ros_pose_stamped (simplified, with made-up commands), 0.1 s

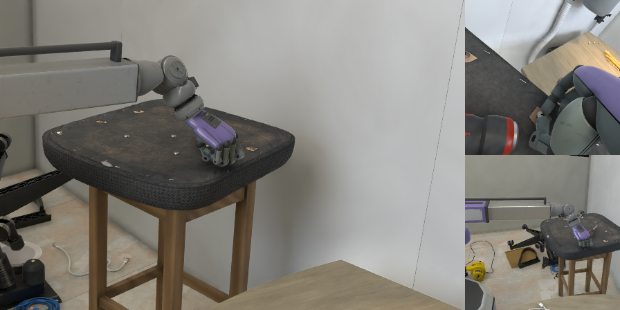R 553 729 196, 2 19 -98, 100 -10 0, 0, tips 17 38 103, 19 57 102, 7 34 80, -8 30 73, -17 31 65. Camera 964 -712 783, -24 90 -35, 96 28 7
pose: {position: {x: 0.5530, y: 0.7286, z: 0.1965}, orientation: {x: -0.737, y: -0.670, z: -0.069, w: 0.064}}
gripper: {position: 0.0000}
thumb: {thumb_x: 0.0172, thumb_y: 0.0377, thumb_z: 0.1028}
index: {index_x: 0.0193, index_y: 0.0571, index_z: 0.1023}
middle: {middle_x: 0.0067, middle_y: 0.0344, middle_z: 0.0797}
ring: {ring_x: -0.0083, ring_y: 0.0296, ring_z: 0.0728}
little: {little_x: -0.0174, little_y: 0.0308, little_z: 0.0649}

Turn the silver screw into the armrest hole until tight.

pose: {position: {x: 0.5530, y: 0.7276, z: 0.1935}, orientation: {x: -0.762, y: -0.640, z: -0.077, w: 0.061}}
thumb: {thumb_x: 0.0177, thumb_y: 0.0396, thumb_z: 0.1020}
index: {index_x: 0.0191, index_y: 0.0554, index_z: 0.1022}
middle: {middle_x: 0.0066, middle_y: 0.0344, middle_z: 0.0796}
ring: {ring_x: -0.0085, ring_y: 0.0297, ring_z: 0.0720}
little: {little_x: -0.0167, little_y: 0.0310, little_z: 0.0654}
